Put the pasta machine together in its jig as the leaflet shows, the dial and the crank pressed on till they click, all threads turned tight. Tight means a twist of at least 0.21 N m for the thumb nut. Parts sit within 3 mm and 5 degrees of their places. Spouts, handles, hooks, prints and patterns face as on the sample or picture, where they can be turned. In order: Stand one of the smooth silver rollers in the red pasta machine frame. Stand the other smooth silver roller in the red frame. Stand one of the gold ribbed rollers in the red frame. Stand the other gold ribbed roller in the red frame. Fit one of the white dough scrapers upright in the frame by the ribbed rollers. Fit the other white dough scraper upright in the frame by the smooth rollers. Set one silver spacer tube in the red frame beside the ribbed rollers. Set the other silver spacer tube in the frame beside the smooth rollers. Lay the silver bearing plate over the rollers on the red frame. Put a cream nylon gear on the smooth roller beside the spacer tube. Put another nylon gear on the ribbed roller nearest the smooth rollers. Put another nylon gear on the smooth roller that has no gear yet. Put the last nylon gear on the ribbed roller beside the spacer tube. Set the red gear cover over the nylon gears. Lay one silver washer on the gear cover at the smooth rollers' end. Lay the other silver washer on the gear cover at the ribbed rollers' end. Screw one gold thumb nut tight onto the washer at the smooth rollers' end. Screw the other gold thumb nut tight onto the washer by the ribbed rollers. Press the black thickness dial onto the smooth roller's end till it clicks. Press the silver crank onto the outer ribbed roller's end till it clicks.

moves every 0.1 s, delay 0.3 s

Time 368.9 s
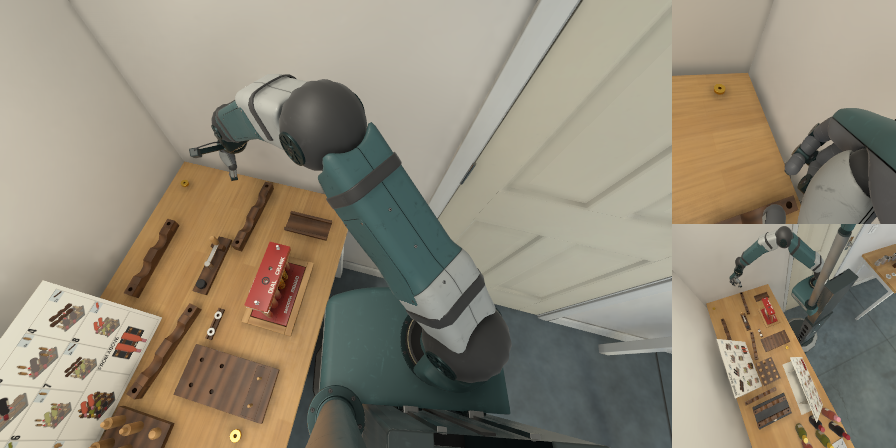C564 R428670377494597475457520588019t516523607i517571608m506544574e497564313 E504564

R493520515512486499500
R494534513512487499500
R496546509509491499500
R498548505505495500500
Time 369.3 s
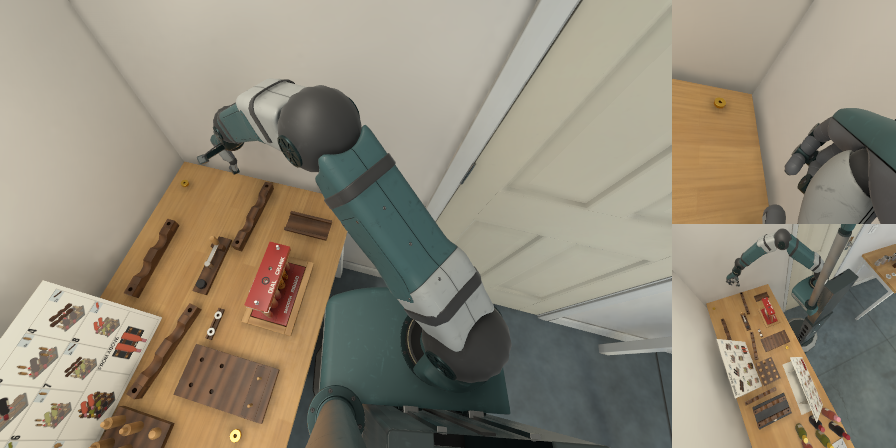C564 R425674384499600491439506579019t516523607i517571608m506544574e495569315 E504564

R499540502502498500500
R500528500
R500514500
hold
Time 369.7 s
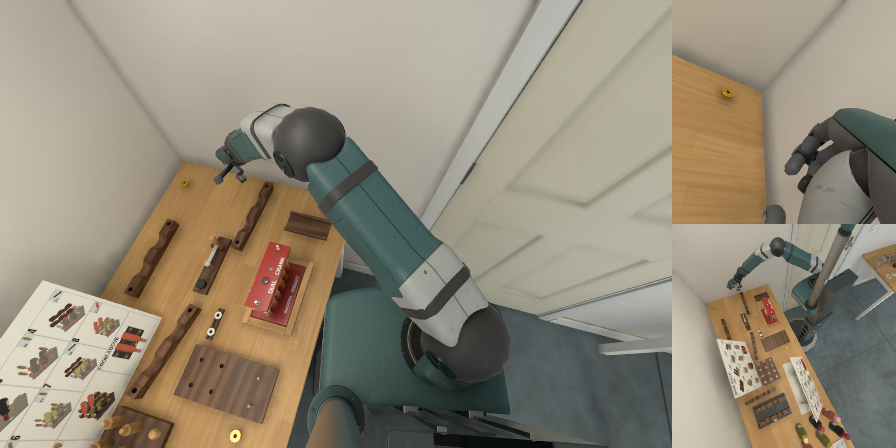C564 R424692387500600499432501574019t516523607i517571608m506544574e491581320 E504564

hold
hold
B497500500
B489500501
B477500502
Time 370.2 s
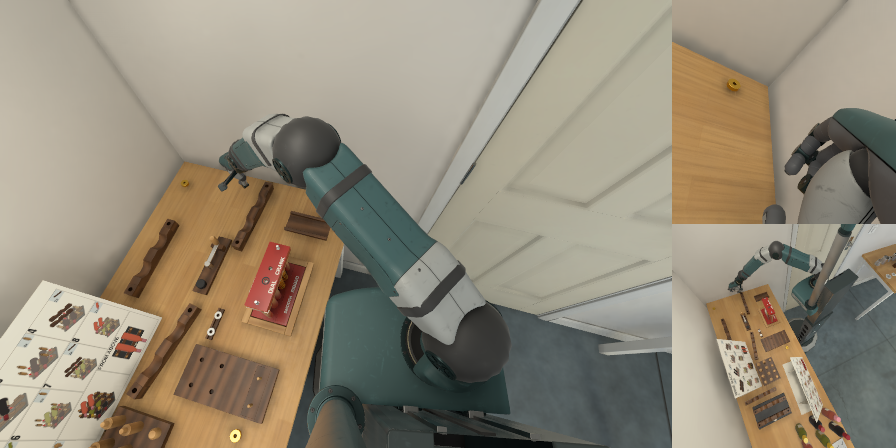C564 R424696387500600500432500574019t516523607i517571608m506544574e491584320 E504564

B466500502
B456500503
B448500503
B441500504
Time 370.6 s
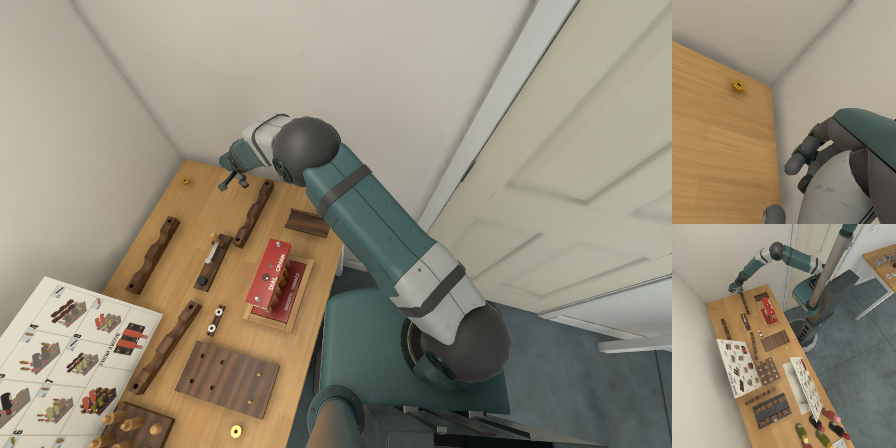C564 R424696387500600499432501574019t516523607i517571608m506544574e490584318 E504564

B435500504
B431500505
B429500505
B429500505
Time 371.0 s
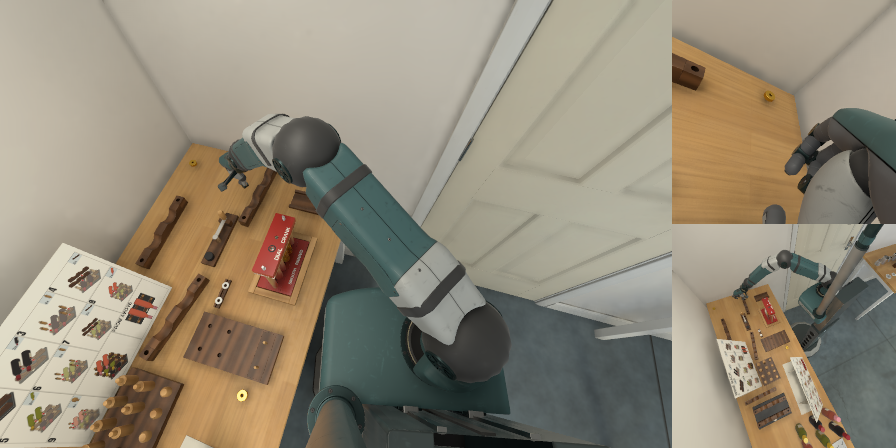C564 R424696387500600499432501574019t516523607i517571608m506544574e490584316 E504564

B430500505
B433500504
B438500504
B444500504
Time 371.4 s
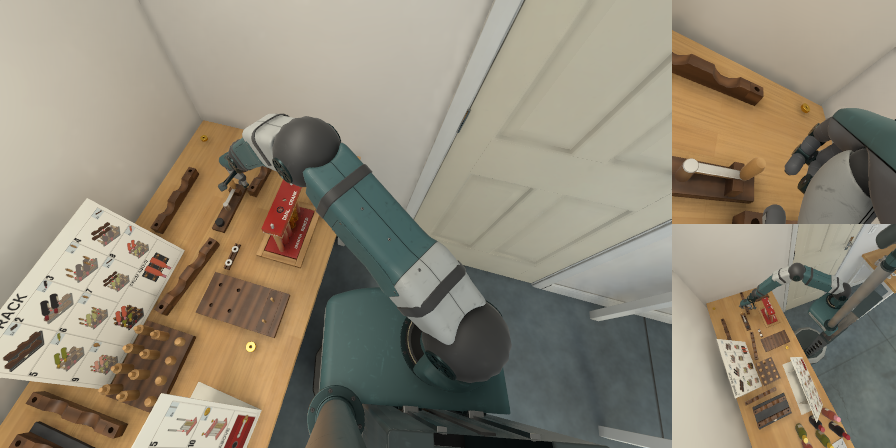C564 R424696387500600500432500574019t516523607i517571608m506544574e490584317 E504564

B452500504
B461500503
B472500502
B482500501
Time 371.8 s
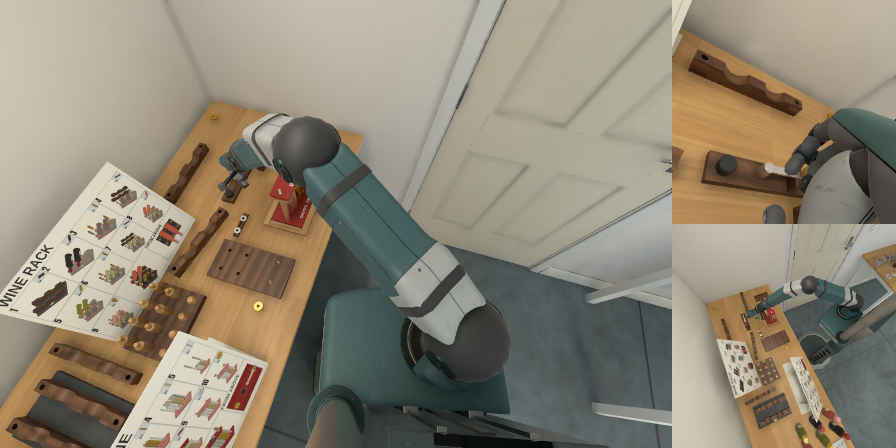C564 R424695387500600500432500574019t516523607i517571608m506544574e490584318 E504564

hold
hold
hold
hold
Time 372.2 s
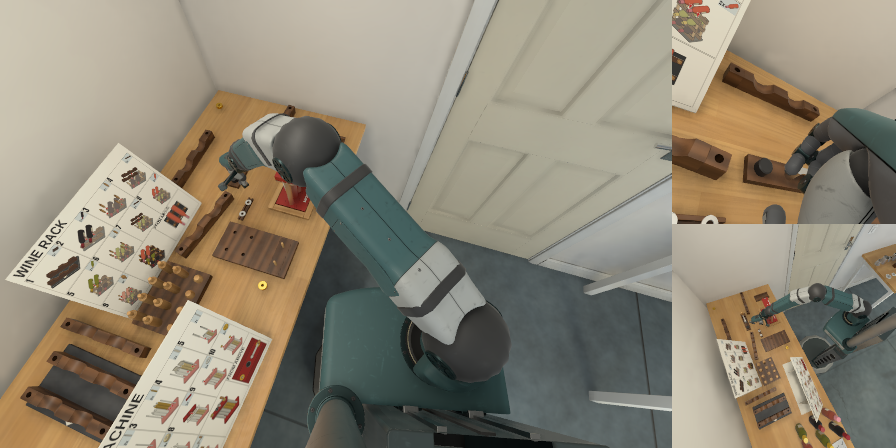C564 R424695387500600500432500574019t516523607i517571608m506544574e491584321 E504564

hold
hold
hold
R500498500
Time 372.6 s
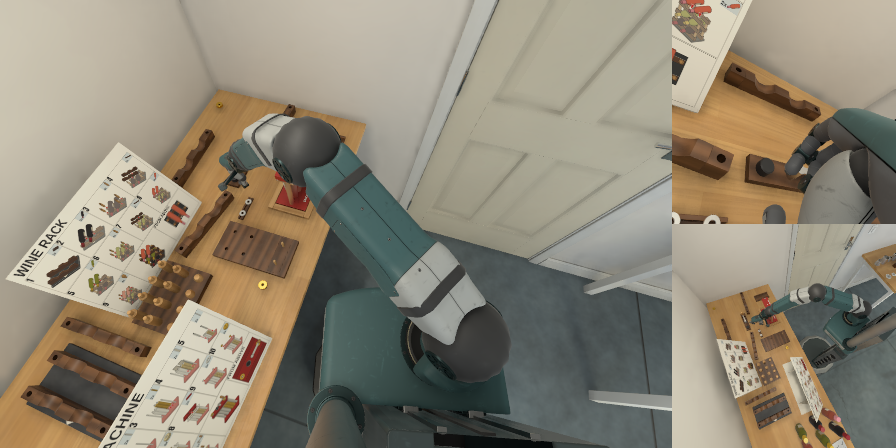C564 R424696387500600500432500574019t516523607i517571608m506544574e491584320 E504564

R500496500
R500499500
R501505501
R501516501
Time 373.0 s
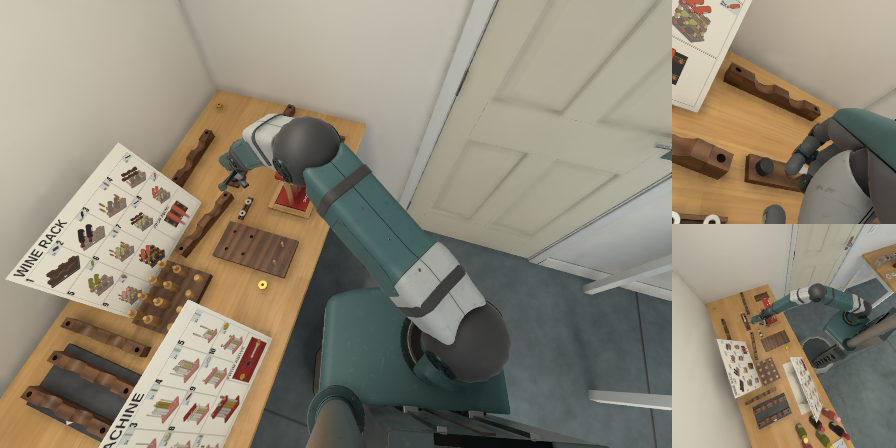C564 R424695387500600500432500574019t516523607i517571608m506544574e491583320 E504564

R501525501
R501538501
R500545502
R501542501
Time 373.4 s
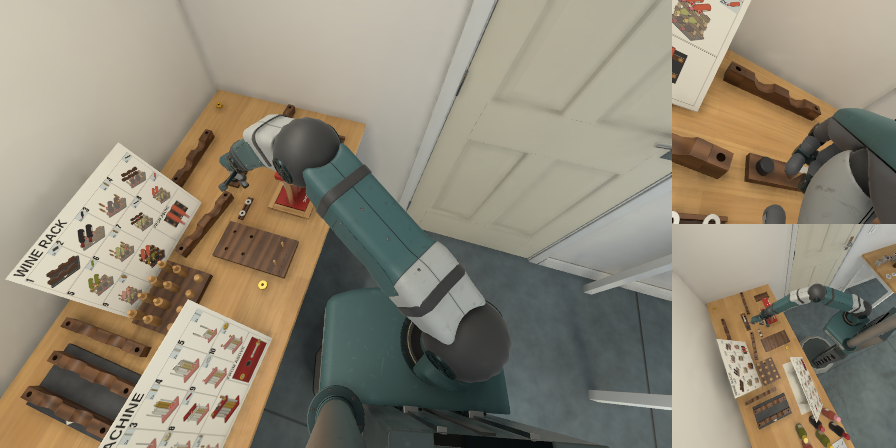C564 R424699387500600499432501574019t516523607i517571608m506544574e490588321 E504564

R501531501
R501516501
hold
R500500500
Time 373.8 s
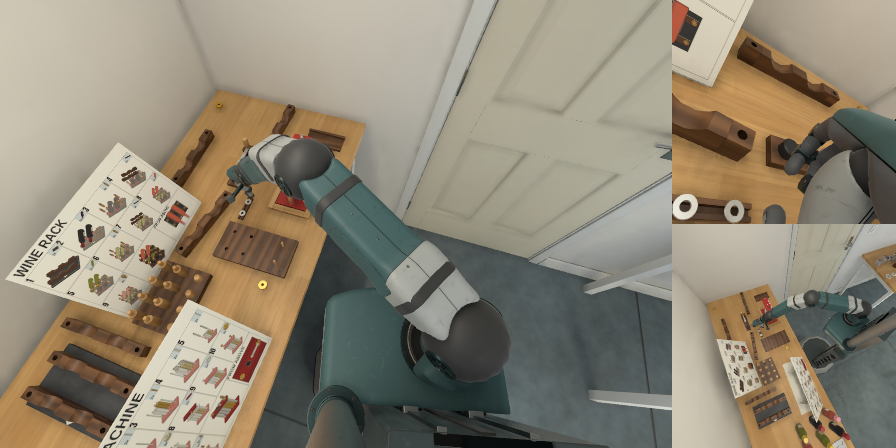C564 R424715388501600499432501574019t516523607i517571608m506544574e488601323 E504564

hold
hold
R500507498
R499516496
R499523496
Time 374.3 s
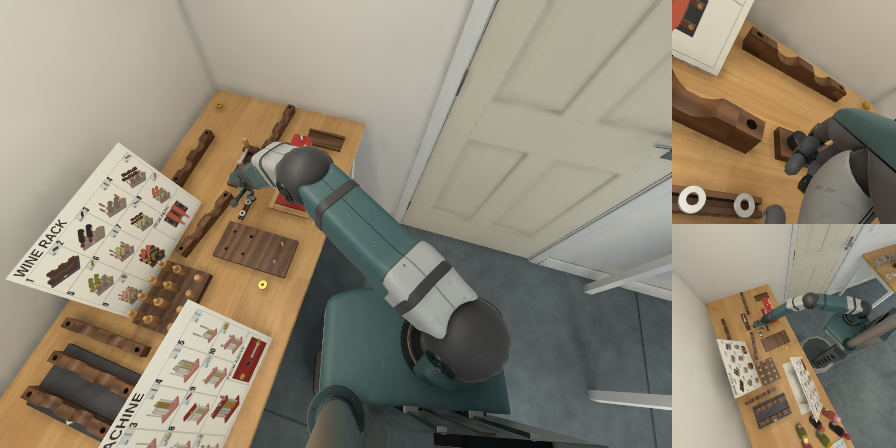C564 R424718388500600500432500574019t516523607i517571608m506544574e488603324 E504564

R499523498
R500520499
R500514499
R500507500
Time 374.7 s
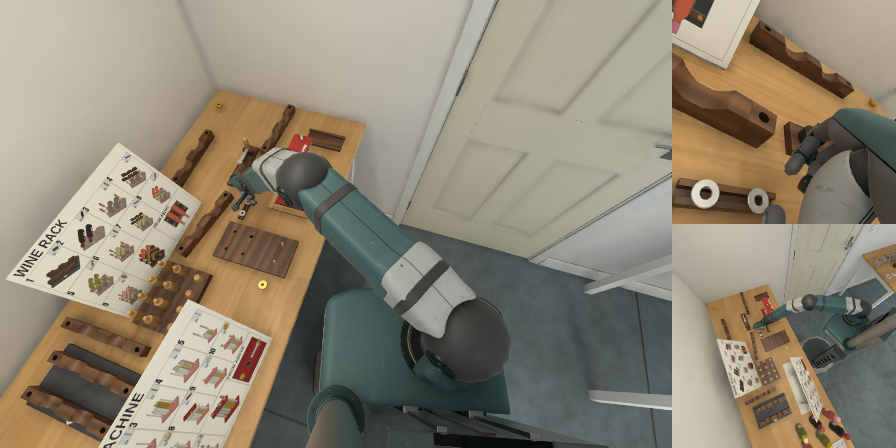C564 R424725387500600499432501574019t516523607i517571608m506544574e488610324 E504564

hold
hold
R501500500
hold
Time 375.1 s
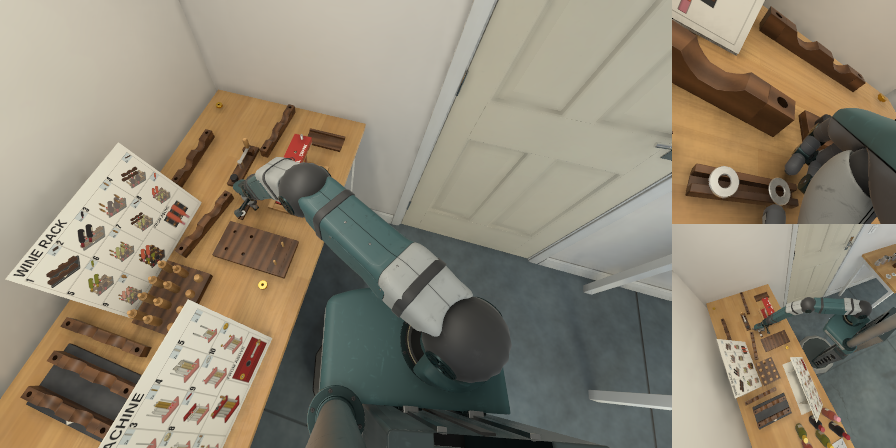C564 R424730387500600499432501574019t516523607i517571608m506544574e488614324 E504564

hold
Rt501505500i500495500
hold
Ri501495500
Ri500495500
Rt500501500i500495500
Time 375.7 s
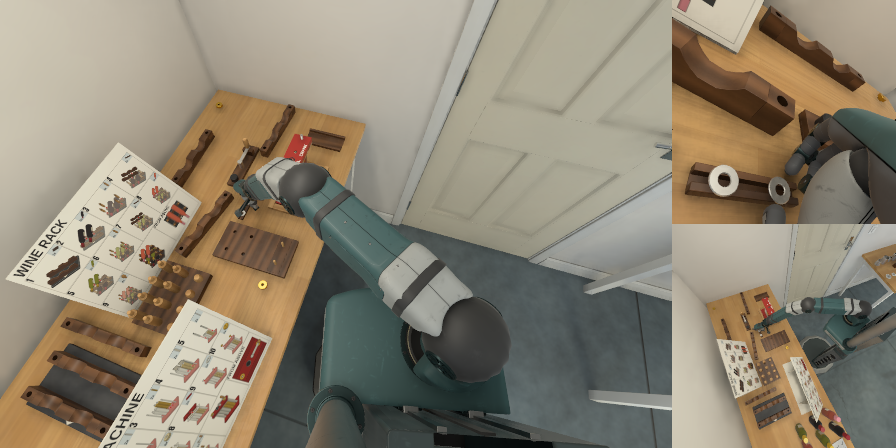C564 R424730387500600500432500574016t517525607i517568608m506544574e488614324 E504564

Rt500502500i500500499
Rt500503499i500500499
Rt500504499
hold
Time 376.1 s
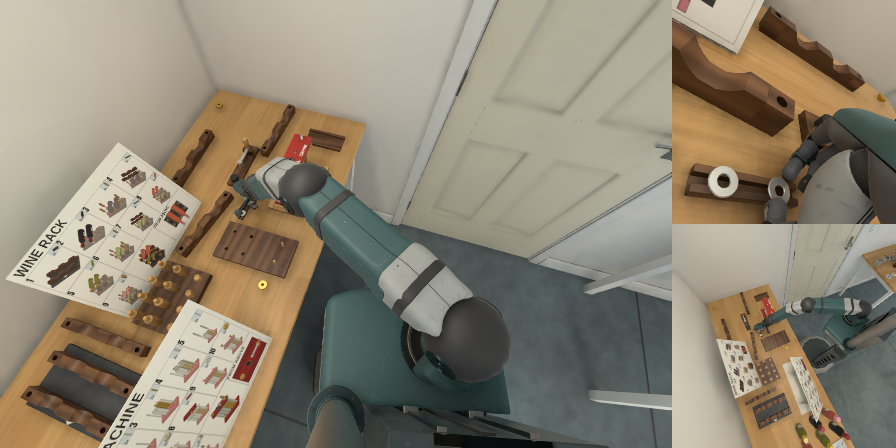C564 R424730387500600500432501574010t517529607i517565608m506544574e488614324 E504564

Rt500503500
hold
hold
hold
Rt500499499i500498499m500500499
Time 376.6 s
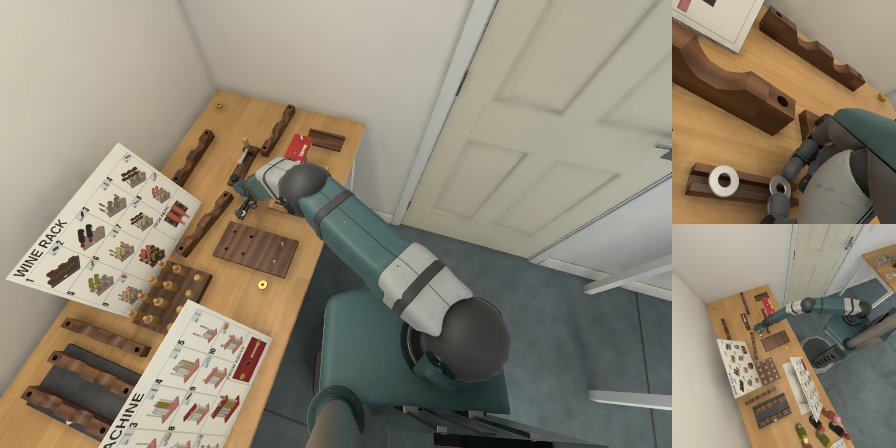C564 R424730387500600499432501574006t517533606i517565608m506544574e488614324 E504564

Rm500500497
Ri500497499
R500497500m500500497
R500493500m500500497
R500488500t500501500m500500497
